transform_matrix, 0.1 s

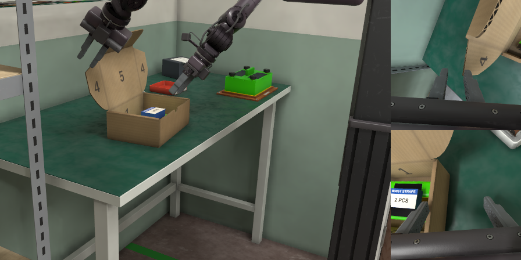R 476 -154 90, 55 27 -79, 17 -96 -22, 91. L 584 175 231, 60 -4 -80, -78 -28 -57, 26. Base. Camera -68 1154 458, 32 -89 -33, -93 -36 4
right matrix: 0.821 0.168 0.546 0.476 0.015 -0.962 0.272 -0.154 0.571 -0.215 -0.792 0.090; gripper: 0.091
left matrix: 0.202 -0.775 0.599 0.584 -0.960 -0.277 -0.035 0.175 0.193 -0.568 -0.800 0.231; gripper: 0.026
base: 0.000 0.000 0.000

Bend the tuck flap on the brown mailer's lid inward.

right matrix: 0.806 0.164 0.569 0.492 0.017 -0.967 0.255 -0.172 0.592 -0.195 -0.782 0.123
left matrix: 0.359 -0.720 0.594 0.578 -0.863 -0.499 -0.083 0.209 0.356 -0.482 -0.800 0.225
base: 0.000 0.000 -0.001
